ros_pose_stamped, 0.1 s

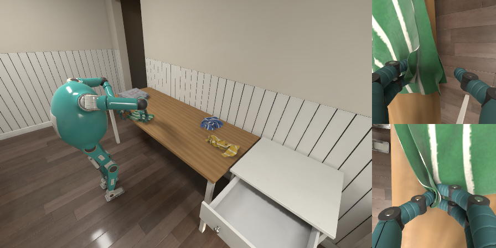R 471 -123 829, 9 1 -100, 97 21 9, 0, tips 0 -7 144, 12 10 146, -12 8 145. L 395 99 803, 50 -7 -86, -86 12 -50, 59, tips 0 39 146, 12 -37 147, -12 -37 147. Base. Camera -248 -1391 1666, 62 58 -52, 70 -71 5
right_pose: {position: {x: 0.4706, y: -0.1232, z: 0.8290}, orientation: {x: 0.627, y: 0.778, z: 0.030, w: 0.033}}
right_gripper: {position: 0.0000}
right_thumb: {thumb_x: 0.0000, thumb_y: -0.0071, thumb_z: 0.1437}
right_index: {index_x: 0.0115, index_y: 0.0097, index_z: 0.1462}
right_middle: {middle_x: -0.0115, middle_y: 0.0083, middle_z: 0.1452}
left_pose: {position: {x: 0.3947, y: 0.0985, z: 0.8034}, orientation: {x: -0.633, y: 0.730, z: -0.195, w: 0.171}}
left_gripper: {position: 0.0588}
left_thumb: {thumb_x: 0.0000, thumb_y: 0.0385, thumb_z: 0.1457}
left_index: {index_x: 0.0115, index_y: -0.0373, index_z: 0.1465}
left_middle: {middle_x: -0.0115, middle_y: -0.0374, middle_z: 0.1469}
base: {forward: 0.0000, left: 0.0000, turn_left: 0.000}

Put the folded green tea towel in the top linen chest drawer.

right_pose: {position: {x: 0.4705, y: -0.1233, z: 0.8287}, orientation: {x: 0.627, y: 0.778, z: 0.030, w: 0.033}}
right_thumb: {thumb_x: 0.0000, thumb_y: 0.0038, thumb_z: 0.1385}
right_index: {index_x: 0.0115, index_y: -0.0010, index_z: 0.1420}
right_middle: {middle_x: -0.0115, middle_y: 0.0004, middle_z: 0.1418}
left_pose: {position: {x: 0.3968, y: 0.0987, z: 0.8034}, orientation: {x: -0.630, y: 0.727, z: -0.205, w: 0.179}}
left_gripper: {position: 0.0487}
left_thumb: {thumb_x: 0.0000, thumb_y: 0.0329, thumb_z: 0.1452}
left_index: {index_x: 0.0115, index_y: -0.0320, index_z: 0.1461}
left_middle: {middle_x: -0.0115, middle_y: -0.0322, middle_z: 0.1464}
base: {forward: 0.0001, left: 0.0000, turn_left: 0.000}
